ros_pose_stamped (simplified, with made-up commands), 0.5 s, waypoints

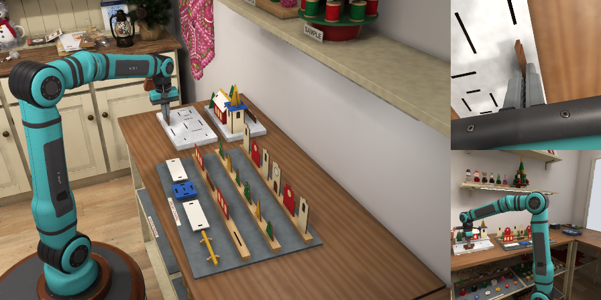R 628 207 55, 0 0 -100, -96 27 0, 3. Base. Camera -140 -1181 893, 51 66 -54, 78 -62 -2
pose: {position: {x: 0.6281, y: 0.2073, z: 0.0546}, orientation: {x: 0.604, y: -0.797, z: 0.002, w: 0.001}}
gripper: {position: 0.0028}
base: {forward: 0.0000, left: 0.0000, turn_left: 0.000}

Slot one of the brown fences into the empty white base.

pose: {position: {x: 0.6284, y: 0.2072, z: 0.0420}, orientation: {x: 0.604, y: -0.797, z: 0.001, w: 0.002}}
gripper: {position: 0.0000}
base: {forward: -0.0002, left: -0.0001, turn_left: 0.000}
